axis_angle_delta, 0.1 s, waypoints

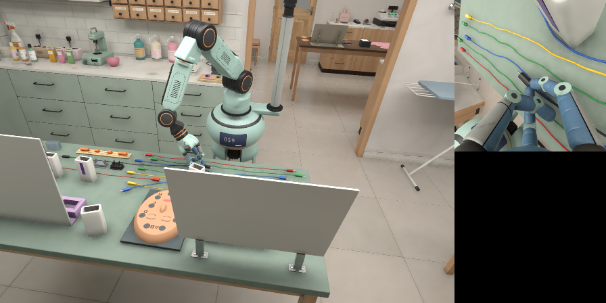R 389 -100 41, 12 61 -79, -13 -78 -62, 15, tips 0 29 102, 8 3 144, -8 4 144. Base. Camera 1378 95 755, -84 -8 -54, -12 99 4

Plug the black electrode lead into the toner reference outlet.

position: 0.5 4.1 2.0; rotation: -0.97 0.00 0.26 7.0; gripper: 0.0; thumb: 0.0 0.0 0.0; index: -0.9 -0.1 -0.4; middle: 0.9 -0.1 -0.4
base: 0.0 0.0 0.0
